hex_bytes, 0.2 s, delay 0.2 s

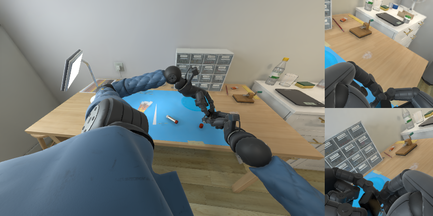R 205 339 354, -56 43 71, 80 6 59, 23, tips 16 28 123, 25 67 125, 6 67 125, -13 42 57. L 203 307 365, 41 64 -65, -69 -24 -68, 14, tips 16 -24 123, 25 -65 125, 6 -45 63, -14 -43 56. Camera 472, 0 62 78, 100 0 0

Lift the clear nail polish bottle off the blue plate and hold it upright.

7CA8337FD7A07AA812E978008008008008008008008008008008008008077D782B8655D3863BD78008008007FE7EE7FF80080682780280D824
